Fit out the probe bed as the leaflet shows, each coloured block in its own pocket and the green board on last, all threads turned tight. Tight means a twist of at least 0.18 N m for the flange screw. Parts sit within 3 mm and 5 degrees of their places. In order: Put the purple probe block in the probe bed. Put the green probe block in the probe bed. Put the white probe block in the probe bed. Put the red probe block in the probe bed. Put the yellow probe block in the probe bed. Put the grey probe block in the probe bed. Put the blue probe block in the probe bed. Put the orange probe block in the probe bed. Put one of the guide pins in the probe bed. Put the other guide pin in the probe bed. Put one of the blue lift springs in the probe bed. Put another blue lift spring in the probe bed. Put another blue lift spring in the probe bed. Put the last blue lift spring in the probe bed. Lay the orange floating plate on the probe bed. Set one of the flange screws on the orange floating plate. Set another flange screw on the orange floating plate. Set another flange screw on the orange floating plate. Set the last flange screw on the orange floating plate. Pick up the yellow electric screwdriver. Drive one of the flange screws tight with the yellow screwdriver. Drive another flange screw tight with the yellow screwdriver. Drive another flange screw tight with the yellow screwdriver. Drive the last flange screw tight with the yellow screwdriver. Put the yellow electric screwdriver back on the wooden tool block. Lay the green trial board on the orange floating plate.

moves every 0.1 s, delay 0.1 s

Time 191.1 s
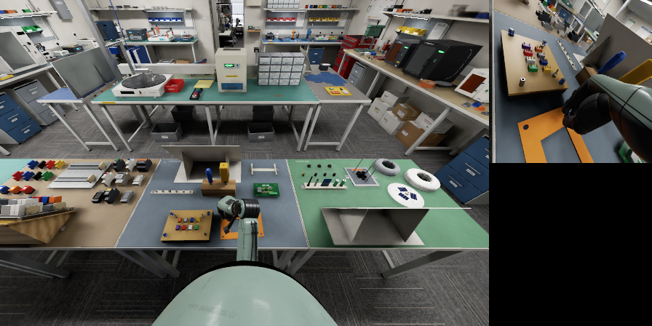C544 R480687345497600502432497574004t519544649i531565650m508569650r486552568e503665247 E500545

R499487499
R495479496500499500500
R491474491500498500500
R482474481500498500500
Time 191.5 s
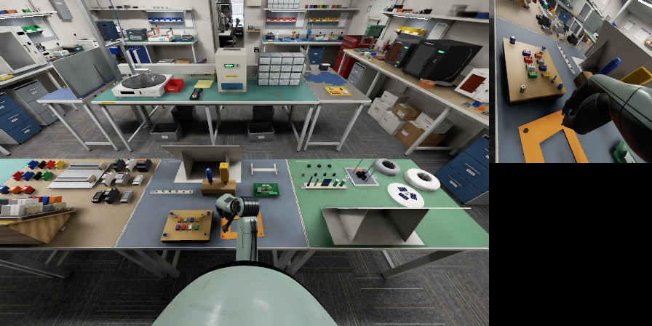C544 R477677342497600502431496573004t519544649i531565650m508569650r486552568e503665248 E500545

R473480473499498501500
R468490469499497501500
R468498469500497501500
R472502472500498501500
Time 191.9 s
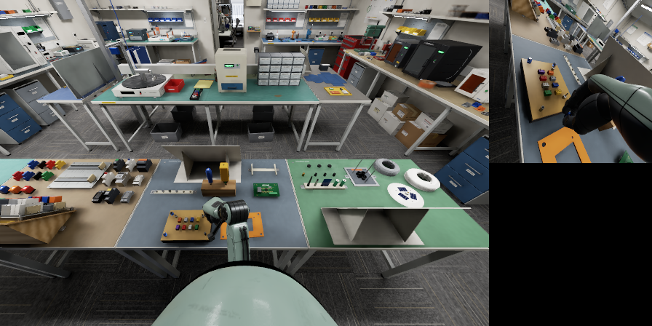C544 R463673328497600502429496570004t519544649i531565650m508569650r486552568e503665241 E500545

R478504477500498501500
R486507486
R493509494
R497507498
